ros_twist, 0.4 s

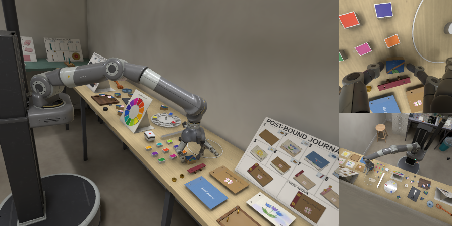R 630 -521 28, 10 -2 -100, 98 -17 10, 59, tips 0 -42 176, 30 125 157, 0 40 178, -30 124 157. Base. Camera 49 -1183 625, 49 77 -40, 86 -49 12

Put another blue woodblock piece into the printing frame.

twist: {linear: {x: 0.000, y: 0.000, z: 0.000}, angular: {x: 0.00, y: 0.00, z: 0.00}}
gripper: {position: 0.029}
thumb: {thumb_x: 0.000, thumb_y: 0.012, thumb_z: -0.002}
index: {index_x: 0.000, index_y: 0.000, index_z: 0.000}
middle: {middle_x: 0.000, middle_y: -0.017, middle_z: -0.002}
ring: {ring_x: 0.000, ring_y: 0.000, ring_z: 0.000}
cmd_vel: {linear: {x: 0.000, y: 0.000}, angular: {z: 0.000}}
